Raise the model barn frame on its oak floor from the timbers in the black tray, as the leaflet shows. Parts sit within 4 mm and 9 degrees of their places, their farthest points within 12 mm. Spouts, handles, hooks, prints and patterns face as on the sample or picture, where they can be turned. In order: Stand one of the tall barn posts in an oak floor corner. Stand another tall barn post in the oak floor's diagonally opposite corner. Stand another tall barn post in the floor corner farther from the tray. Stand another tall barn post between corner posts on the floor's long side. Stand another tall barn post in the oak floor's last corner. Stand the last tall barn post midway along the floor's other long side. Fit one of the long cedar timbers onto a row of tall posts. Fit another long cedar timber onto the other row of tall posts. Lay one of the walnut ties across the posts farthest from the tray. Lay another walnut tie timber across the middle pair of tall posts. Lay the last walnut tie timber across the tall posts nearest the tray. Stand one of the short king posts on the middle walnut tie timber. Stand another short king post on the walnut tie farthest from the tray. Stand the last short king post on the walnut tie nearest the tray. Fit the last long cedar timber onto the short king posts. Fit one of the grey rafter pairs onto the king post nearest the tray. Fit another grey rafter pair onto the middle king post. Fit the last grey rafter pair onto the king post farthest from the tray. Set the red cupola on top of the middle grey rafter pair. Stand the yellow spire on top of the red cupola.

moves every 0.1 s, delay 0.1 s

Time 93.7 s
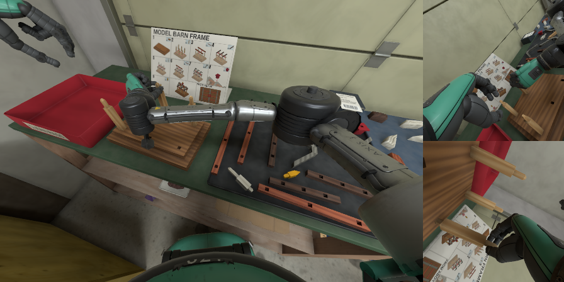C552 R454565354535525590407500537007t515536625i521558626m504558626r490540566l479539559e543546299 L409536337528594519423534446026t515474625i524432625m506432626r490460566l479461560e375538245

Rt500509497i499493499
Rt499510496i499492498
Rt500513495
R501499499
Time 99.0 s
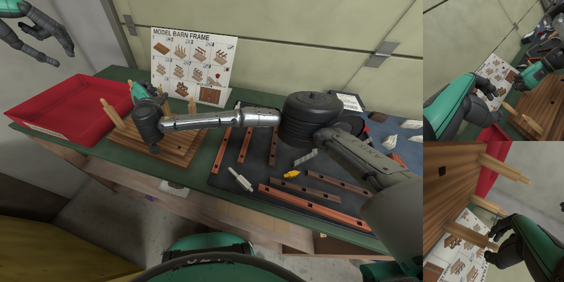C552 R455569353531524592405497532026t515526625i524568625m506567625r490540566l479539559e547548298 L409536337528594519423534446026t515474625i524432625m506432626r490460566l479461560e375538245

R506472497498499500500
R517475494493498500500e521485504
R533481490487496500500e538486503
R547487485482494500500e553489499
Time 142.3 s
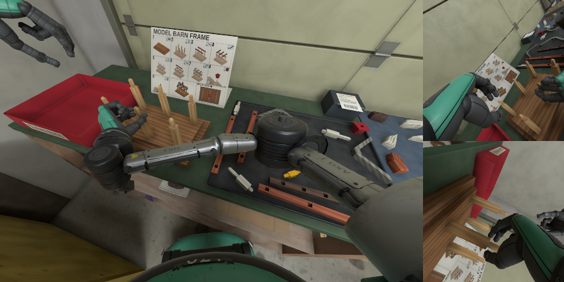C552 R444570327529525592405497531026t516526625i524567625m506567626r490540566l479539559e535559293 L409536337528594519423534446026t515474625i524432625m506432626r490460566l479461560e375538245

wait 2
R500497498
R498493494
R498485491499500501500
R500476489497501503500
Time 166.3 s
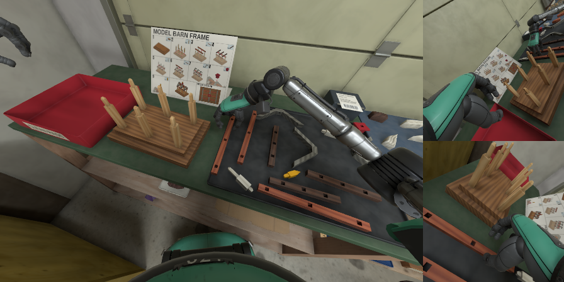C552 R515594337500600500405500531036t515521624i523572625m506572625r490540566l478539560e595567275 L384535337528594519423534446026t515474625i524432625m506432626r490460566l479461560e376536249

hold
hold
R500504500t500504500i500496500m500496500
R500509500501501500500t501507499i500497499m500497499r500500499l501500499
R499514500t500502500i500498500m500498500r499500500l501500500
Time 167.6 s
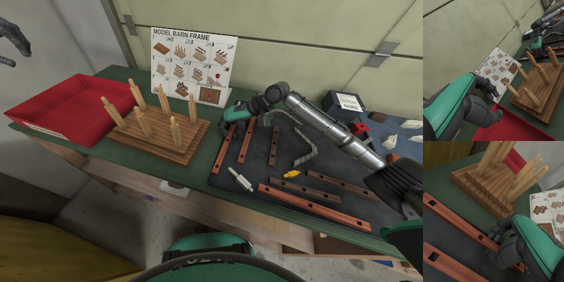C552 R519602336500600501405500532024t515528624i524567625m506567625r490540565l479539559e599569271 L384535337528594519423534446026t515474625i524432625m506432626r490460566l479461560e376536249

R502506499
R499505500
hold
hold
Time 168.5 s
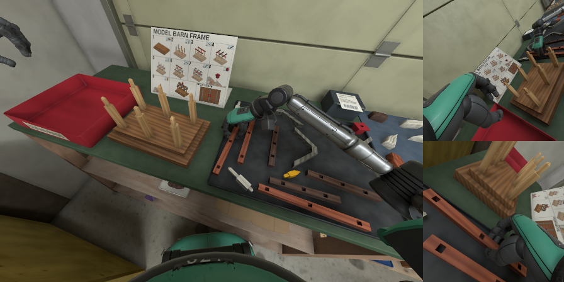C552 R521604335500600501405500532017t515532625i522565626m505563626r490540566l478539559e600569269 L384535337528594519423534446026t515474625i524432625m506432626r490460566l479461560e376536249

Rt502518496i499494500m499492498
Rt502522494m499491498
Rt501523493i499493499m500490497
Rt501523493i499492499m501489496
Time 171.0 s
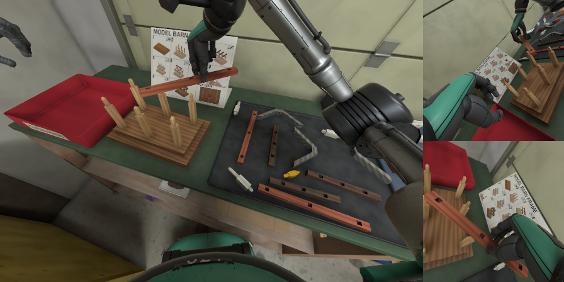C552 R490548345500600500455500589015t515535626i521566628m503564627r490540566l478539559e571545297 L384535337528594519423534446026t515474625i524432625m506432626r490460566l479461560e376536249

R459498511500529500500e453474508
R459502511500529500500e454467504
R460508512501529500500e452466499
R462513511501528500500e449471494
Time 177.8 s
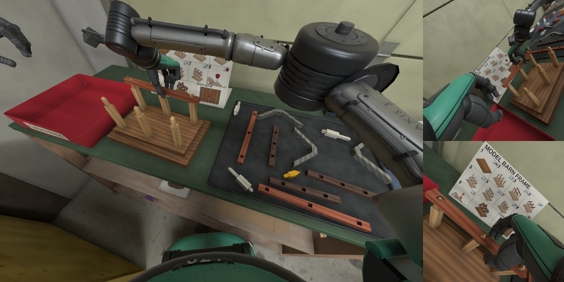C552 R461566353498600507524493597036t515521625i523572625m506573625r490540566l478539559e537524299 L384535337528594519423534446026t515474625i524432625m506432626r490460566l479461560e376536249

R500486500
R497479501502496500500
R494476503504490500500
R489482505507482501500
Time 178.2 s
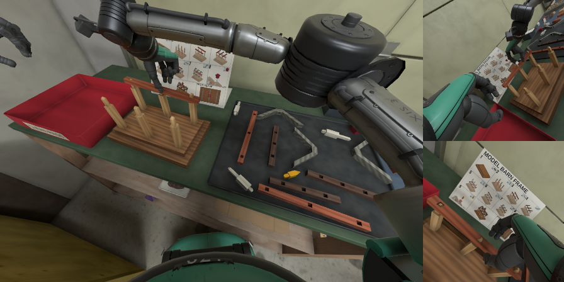C552 R460559354498600509520492598036t515521625i523572625m506573625r490540566l478539559e537522298 L384535337528594519423534446026t515474625i524432625m506432626r490460566l479461560e376536249

R485490507509476501500
R483497508510474501500e515502503
R483499508511473501500e516503503
R483502508511473501500e516507503
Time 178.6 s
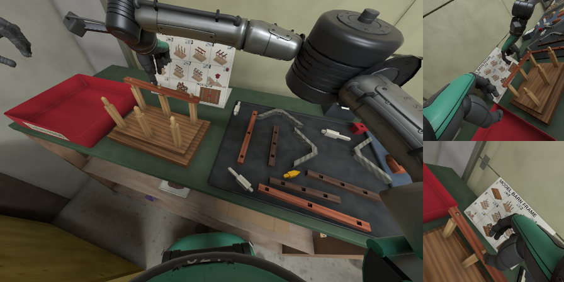C552 R454556357493598520488480597036t515522625i523572625m506573625r490540566l478539559e542521299 L384535337528594519423534446026t515474625i524432625m506432626r490460566l479461560e376536249

R484504508510473501500e515509503
R487508507508478501500
R491510506506484501500
R494507502504491501500
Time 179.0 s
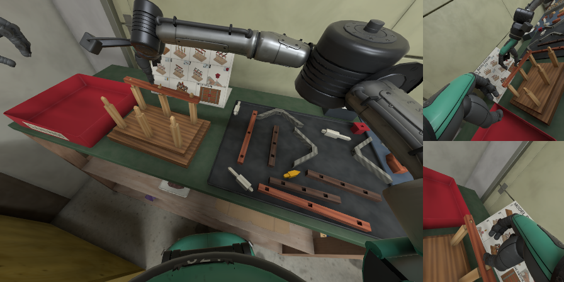C552 R448557361484595528457468584036t515522625i523572625m506573625r490540566l478539559e547523300 L384535336528594519423534446026t515474625i524432625m506432626r490460566l479461560e376536249

R498503501
hold
hold
Rt500503500i500497500m500497500
Rt500505500i500495500m500495500
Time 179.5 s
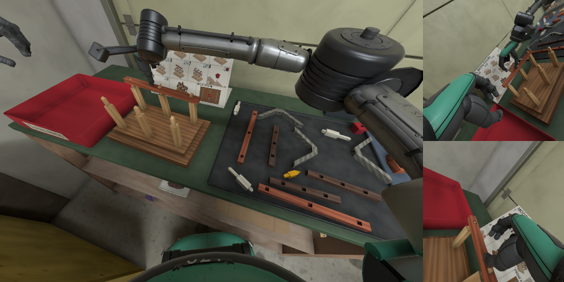C552 R447559361482594530453465581036t515522625i523572625m506573625r490540566l478539559e548525300 L384535336528594519423534446026t515474625i524432625m506432626r490460566l479461560e376536249

R501501500t500505500i500495500m500495500
R501502499t500505500i500495500m500495500
R501502499t500505500i500495500m500495500
R501502500t500505500i500495500m500495500
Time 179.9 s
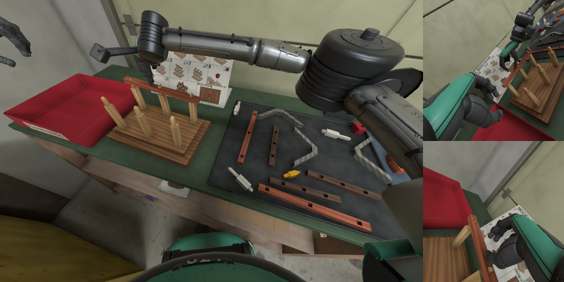C552 R447559361482594530453465581024t515527625i523566626m506566626r490540566l478539559e548526300 L384535336528594519423534446026t515474625i524432625m506432626r490460566l479461560e376536249

R501502500t500505500i500495500m500495500
R501502500t500505500i500495500m500494500
R501501499t500505500i500495500m500494500
R501501499t500505500i500494500m500494500
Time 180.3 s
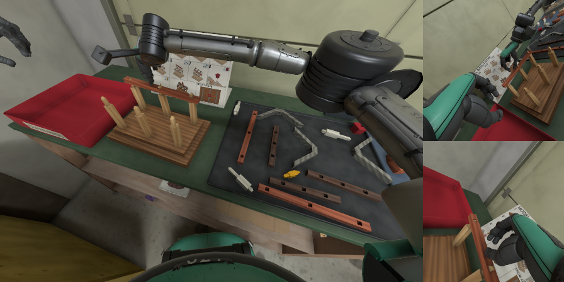C552 R447560361482594530453465581011t515533625i523560626m506560626r490540566l478539559e549526300 L384535336528594519423534446026t515474625i524432625m506432626r490460566l479461560e376536249

R501502500t500505500i500494500m500494500
R501502500t500505500i500494500m500494500
R501502500t500505500i500495500m500495500
R501502499t500504499i500497499m500498499
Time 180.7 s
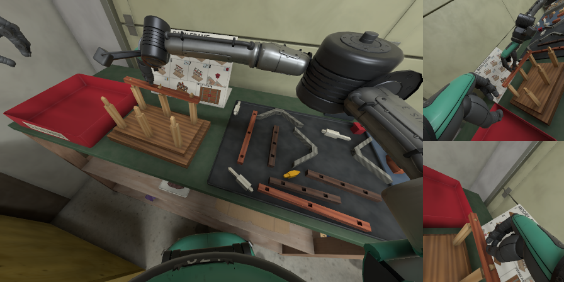C552 R447561361482594530453465581000t515539625i524553626m506552626r490540566l478539559e549527300 L384535337528594519423534446026t515474625i524432625m506432626r490460566l479461560e376536249

R501503500t501513495i499492497m499493496r500500499l500500499
R500505500t502521491i497489495m499490494r500500497l501500497
R500507500t503529486i496485493m499486492
R500508500t503527487m499487493r500500497l501501497
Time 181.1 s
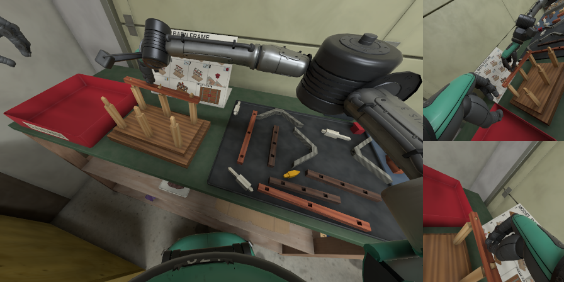C552 R448562361482594530453465581000t515545623i524550625m506549624r490540564l479539558e549527301 L384535337528594519423534446026t515474625i524432625m506432626r490460566l479461560e376536249

R500509501t503524487m499488493r500500497l501501497
R499510501t502515492i498490496m500492496r500500497
R499512501t502513493m499493496r500500497l500500498
R499514501t503521488i496486494m499489494r500500497l500500498
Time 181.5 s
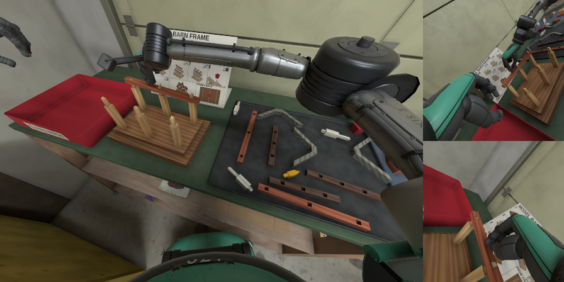C552 R448563361482593531453464581000t515548622i525551625m505548624r490540560l479540554e549528301 L384535337528594519423534446026t515474625i524432625m506432626r490460566l479461560e376536249

R499516501l500500498
R499518500t502519490r500501498l500501498
R499519500t500519490
R499521500r499501499
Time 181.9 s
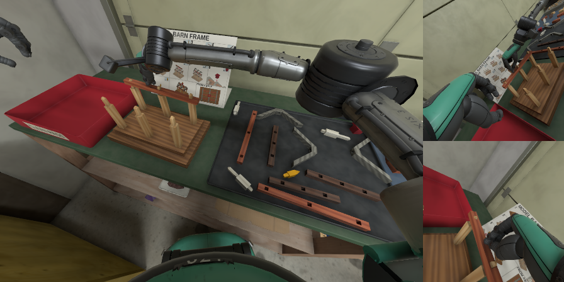C552 R448563362480593531454463581000t518551621i528549625m507546623r491540558l479540552e550529301 L384535337528594519423534446026t515474625i524432625m506432626r490460566l479461560e376536249

R499523501r499501499l500501499
R499523501i492487494
R499520501t499515492i493489496m498493496r500501498l500501499e497503500
R499522501t498507496i495493497m497496498r500501498l500501498
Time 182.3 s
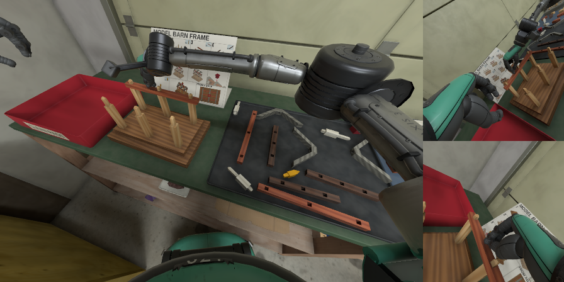C552 R447565361480593532454463580000t518551621i527551626m507546623r490541557l478542551e550530301 L384535337528594519423534446026t515474625i524432625m506432626r490460566l479461560e376536249

R500522502t496498499i497495498m498500500r500501498
R499522502t497498500r500502499
Rt499497501i498496499m500501501r500500502l501499503
R500521502497500497500t499499501i498496499r500499504l501498504
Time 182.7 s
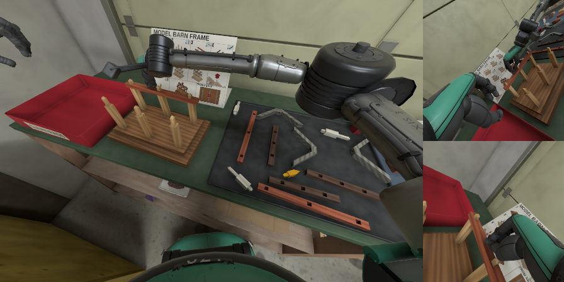C551 R447566362480593532454462580000t516550620i526551626m505546623r490543555l478543549e550530302 L384535337528594519423534446026t515474625i524432625m506432626r490460566l479461560e376536250

Rt500501500i497495498m501500500r500499505l501498505
Rt500502500i496493497m501499499
Rr500500502
R500519503t499500501i497492497m500499500
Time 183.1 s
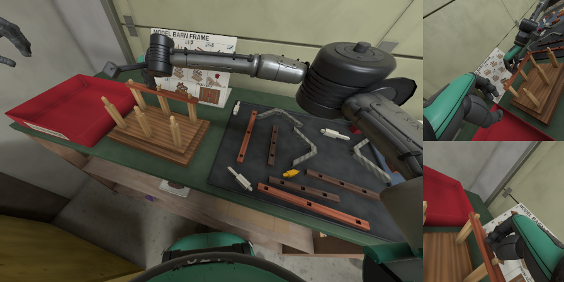C551 R447566362479593531453462580000t517551621i526553627m506547624r490542560l479540554e550530302 L384535337528594519423534446026t515474625i524432625m506432626r490460566l479461560e376536250

R500516503t499501500m500498499
R500513504t499502500i496491497
R500511504t499503499i496490497m500497499
Rt500504498i496490496m500497498
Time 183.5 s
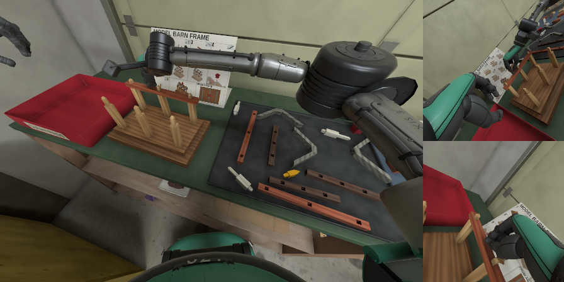C552 R447565361480593531453463580000t517551621i526553627m506547624r490542560l479540555e550529301 L384535337528594519423534446026t515474625i524432625m506432626r490460566l479461560e376536249

R500510502t500505498i496489496m500496498
Rt500506497r500500499
Rt500508496i496488495m499495497l500500499
R500509501t500509496 L500499502t500503500i500498500m500498500
R502499499500500499500i496487495m499495497r500500499 L500488501t500505500i500495500m500495500
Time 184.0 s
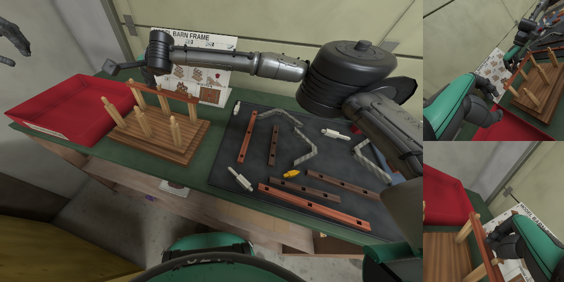C552 R448565362481593530453464581000t516551621i525553626m505546623r490542560l479540554e550529301 L384535337528594519423534446026t515474625i524432625m506432626r490460566l479461560e376536249

R503489497500500500500t501509496i495488495 L501474501
R501479499t501510495 L505457501500501500500
R497474503i496490495m501495497l500501499e493486499 L510446500
R492478511t502513493i496488494m501494496r500501499e486487498 L517442499500503501500
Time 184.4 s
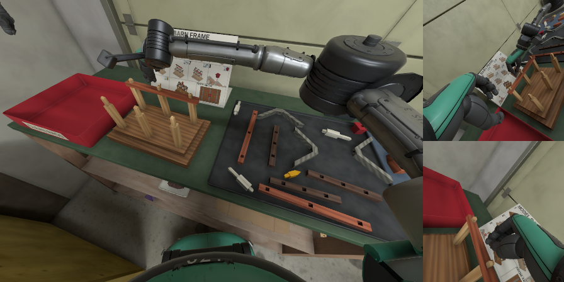C552 R448560361480593530453464581000t515552621i524552626m504546623r490542559l478540554e551528300 L385522336529594519423534446036t515479625i524428625m506428626r490460566l479461560e378532253

R493484518500500501500t502514493i496487494m500493496 L522445499499504502500
R510488516502501507500t500510495i496488495m499495497r500501498l500501498 L531450501499505502500
R533490511505502513500t498502498i498491497m499499499r499501497 L540456502499506502500
R551493505507503518500t499493501i500496499m500503502l500501498 L550464502499508503500
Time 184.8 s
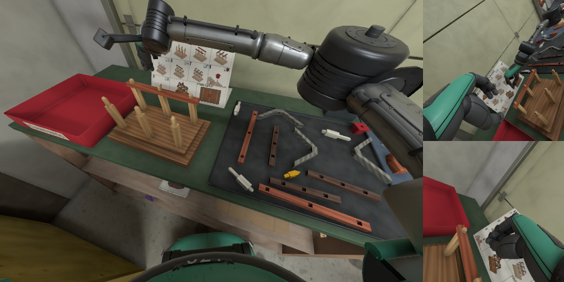C552 R449554367476591532456460580000t516552621i524553626m505545623r490543558l478542552e549525300 L395501337528595517419532450036t515479625i524428625m506427626r490460566l479461560e387518262

R559494500507503521500t498492501i500497500m500503502e570524491 L556472501499508503500
R561498497507503522500i500498500m500503502r500499502l501499501e572530482 L559483501499509503500
R560499496507502522500r500499503l501498503e566535475 L559491502499509502500e514498513
R559501496507503522500r500499503e559539468 L559498502499510503500e514501513
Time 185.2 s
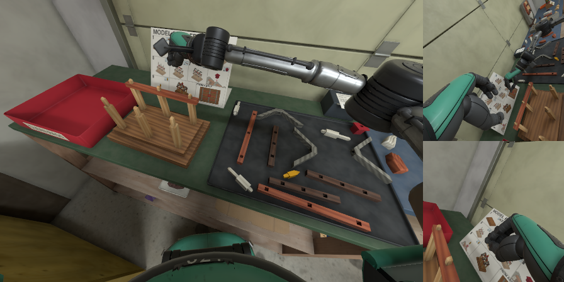C552 R471551367453577543474441577000t516549620i526553626m505545623r490542557l478542551e576534297 L417490337525596512412528460036t515479625i524427625m506427626r490460566l479461560e394511269

R560501497507503522500t497495501m499505502r500499502l501499502e552539463 L560501502500510503500
R560502496507502521500m499505503e546536459 L561504502500510503500
R560503494506501518500t497494501r500500501l500500501e540532456 L561506502500510503500
R559502491505500515500i500499500r500500501l500500501e536524454 L560508501501510503500
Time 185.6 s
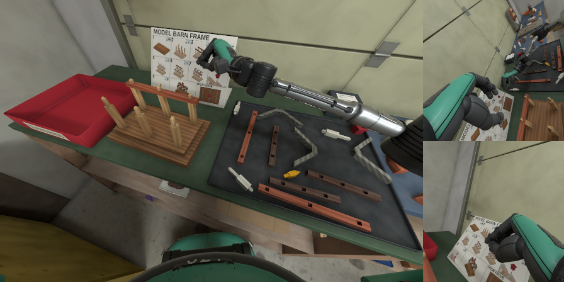C552 R495550365435556551495429571000t516548620i526552626m505545623r490541559l479540554e598549283 L442491338522597508407523473036t515479625i524427625m506427626r490460566l479461560e401512275

R559502489504500512500e532518452 L559510501501511503500
R558502485503498508500e530509452 L559512501502511503500
R556501483502497504500t497495501e528502452 L559512501503511503500
R551502481500495500500i500501500e525494456 L559516501503510504500
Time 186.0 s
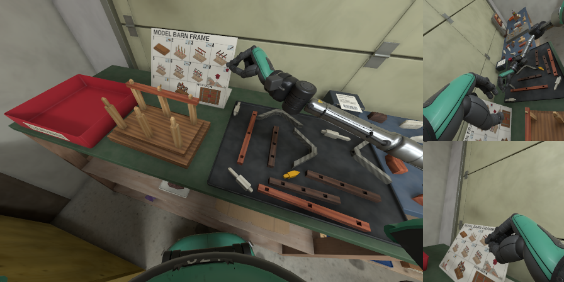C552 R518551360427543553504426567000t516547620i526551626m504545623r490541560l478540555e612556264 L466496338518598507403519488036t515479625i524427625m506427626r490460566l479461560e411512281

R544501480499495497500 L558517502503510504500
R537501481499495494500 L558519502503511503500
R532501482499495493500m499506503 L557521501504511503500
R529501484498495493500t497495501i501502501 L556523501504511504500
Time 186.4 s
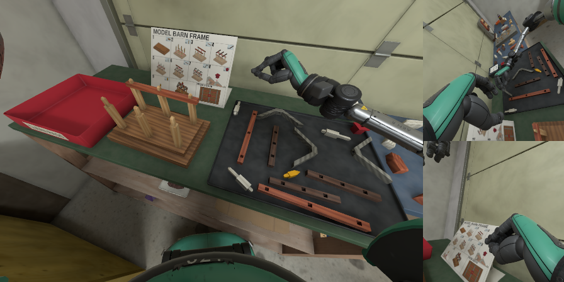C552 R535551352426548548495426567000t516547619i525550626m504545623r490541560l478540555e621552247 L490503338514599508401514504036t515479625i524427625m506427626r490460566l479461560e423513287

R526501484498495493500 L554526500504510504500e532503506
R525501484498495493500t496495501 L551531500504510503500e528505505
R526502482498494492500e504495477 L547537500505509503500
R530504478497493490500t498502499i499497499m500499499e502503473 L541543501504508503500
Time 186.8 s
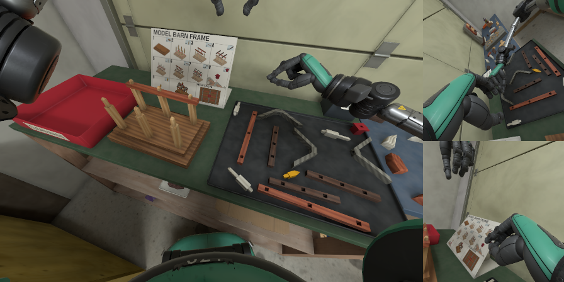C552 R545552345428557541483429568000t513543620i526552626m504550626r490541560l478540555e624547237 L512515339510599512402507519036t515479625i524427625m506427626r490460566l479461560e437515290

R536505475497493488500t500514494i497491497m499493496 L537547501503507502500
R542509472497492486500t499491502i499501500m500502501r500499506l501499505 L532550501503506501500e513522504
R543513470496491486500t498489503i500503501 L528553500503506501500e504515502
R536514474497493488500t499489503m502502502 L522555500502505502500e501513501
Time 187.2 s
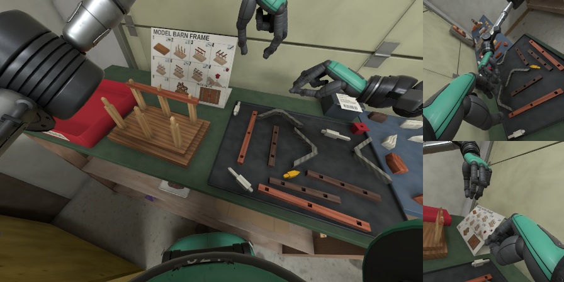C552 R560555334436570531464436568000t512543620i525548625m502550626r490540563l479539557e624549225 L527534339508598516404503529036t515479625i524427625m506427626r490460566l479461560e445522291

R525512481498495491500t500494502i500503501m502501501l500500501 L518556500502504501500e501515502
R514507491498497495500t501498501i500501500m502500499 L515558500501503501500e500519501
R505502497t502499501i499499500m501499499 L512558501501502500500e501522501
Rt502501501m501499499 L509560501501502500500e502527500
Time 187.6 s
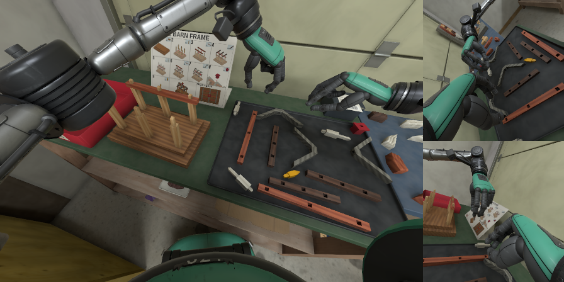C552 R569559327442577525453443567003t512534623i525551626m505552626r490540566l479539560e623553219 L534558339507598518406500534036t515479625i524427625m506427626r490460566l479461560e446528292

Rt502497501 L508559500e501524499
R500500500t502509497i498494497m500494496r500500498l500500499 L505560499501501500500e501521500
Rt503520492i497489495m499489494r500500497l501500497 L503558500e501517500
Rt504527488i496487493m499487492r500500497 L501548500e502514500
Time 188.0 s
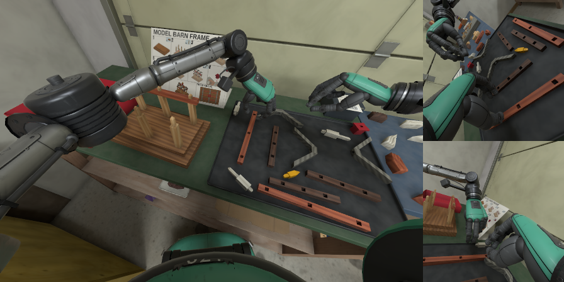C552 R569560327442578524453443568000t514537622i523547624m505548624r490540565l478539559e623553219 L537583339507598518407500536036t515479625i524427625m506427626r490460566l479461560e446538291

Rt503518492i497492496m500492495r500500497l501501497 L501534500500500500500e502510499
Rt501507498i499496499m501498499r500500497l501501497 L500518500
Rt500498501i500499500m499502501r500500497
Rt499493502i501501500m498504502r500500497l500500498
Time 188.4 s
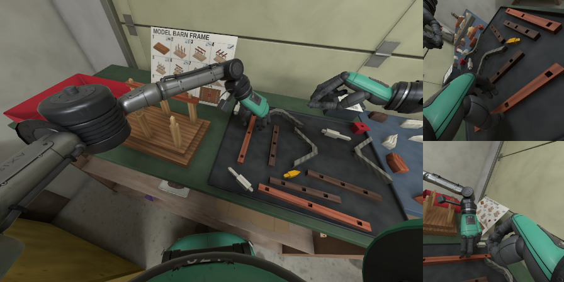C552 R569559327442577524453443568000t516542621i523549625m506546623r490540561l479540555e623553219 L537595339507598518407500536036t515479625i524427625m506427626r490460566l479461560e447542291

Rr500501497l500500498
Rr500501499l500501499
Rt501503499i500498499m500499499l500501500
Rt502515495i498492497m500493496 L500502499
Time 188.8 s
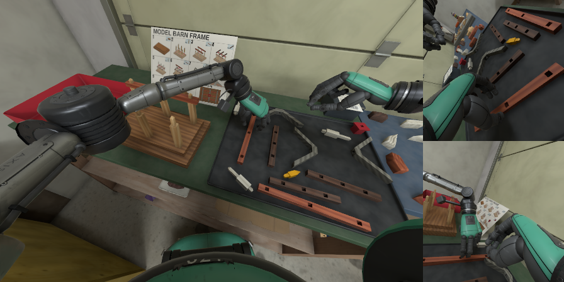C552 R569559327442577524453443568000t515536622i523549625m505549625r490541559l479540553e623553219 L537595339507598518407500536036t515479625i524427625m506427626r490460566l479461560e447542291

Rt503525489i497488494m499488493r500501499 L500507499
Rt502519492i497491496m500491495r500501498l500501498 L500512498
Rt501508497i497496498m499497498r500501497 L500515498500501500500
Rt500499501i498501501m499501501 L500515499
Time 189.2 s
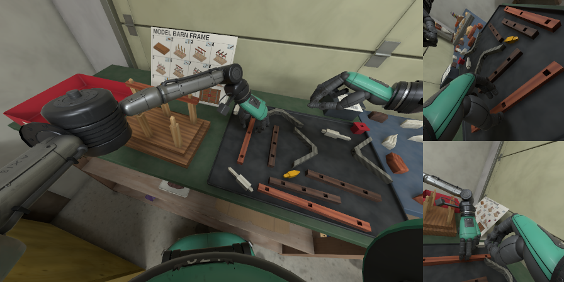C552 R569559327442577524453443568000t516542621i525547624m506545623r490542558l478541552e623553219 L537598338507598518407500536036t515479625i524427625m506427626r490460566l479461560e447544290

Rt499493502i500502501m500504502r499501498l500501498 L500515500
Rr499501500l501500500 L500512500
Rt499496501r500500502l501499502 L500509500
Rt500503499i499498499m500499499r500499504l501498503 L500505500
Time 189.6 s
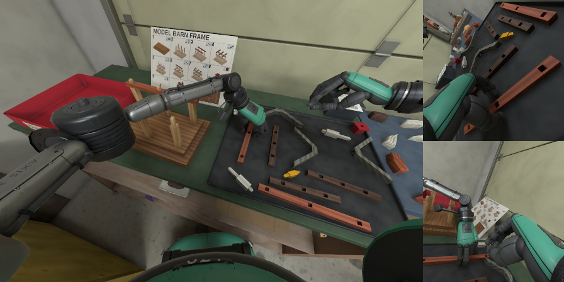C552 R569559327442577524453443568000t515536623i524549625m505549624r490543556l478542551e623553219 L537604338507598518407500537036t515479625i524427625m506427626r490460566l479461560e448547290

Rt502515494i497493496m500493496r500499503
Rt503525489i496488494m499488493r499500500
Rt503519492i497491496m500491495r500501497l500501498
Rt501509497i499495498m499496498
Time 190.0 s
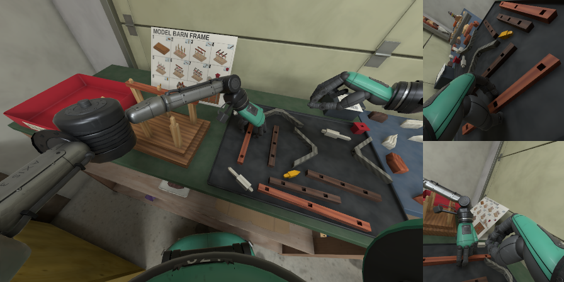C552 R569559327442577524453443568000t516542621i524547624m506546623r490542559l479540554e623553219 L537605338507598518407500537036t515479625i524427625m506427626r490460566l479461560e448548290

Rt500499500i499499500m499501501
Rt500493502i500501501m501504502r500501498l500501498 Lt501491500i497506501m498507500
Rr499500500l501500500 Lt501488501i498505501m498506501
Rt499496501r500499502l501499502 Lt501488501i499505501m498507501
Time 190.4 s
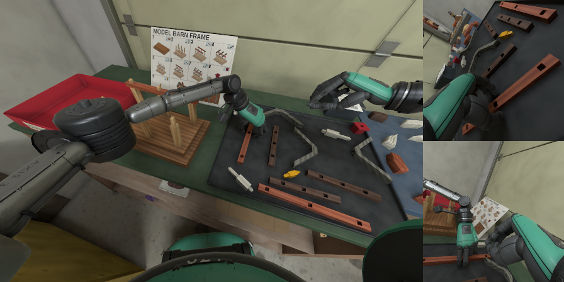C552 R569559327442577524453443568000t516538622i524549625m505548624r490543556l478542551e623553219 L537605338507598518407500537030t516475625i522430626m505431626r490460566l479461560e448548290

Rt500503499i499498499m500498499r500499504l501499503 Lt501488499i500506500m499508499
Rt501515494i498492496m499493496 Li500507500m500507499
Rt503525489i496488494m499488493r500501500 Lt500491498i499508499m500509498
Rt502519492i497491495m499491495r500501497l500501498 Lt500485496i499508499m501509498
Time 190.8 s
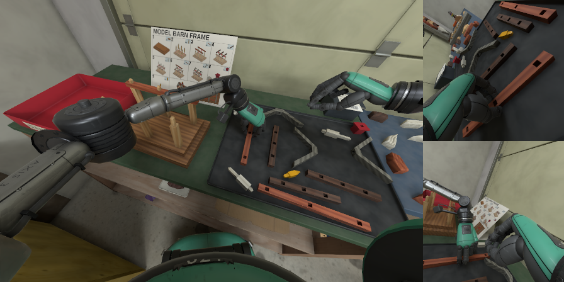C552 R569559327442577524453443568000t515540621i523547624m505547623r490542559l479541554e623553219 L537605338507598518407500537016t517467626i522435627m504436627r490460566l479461560e448548290

Rt501509497i499496498m500496498 Lt500481494i499510498
Rt501499501i501499500m499501501 Lt500478493
Rt499494502i501502501m498504502r500501498l500501498 Lt499476493m500508497
Rr499500500l500499500 Lt498476492
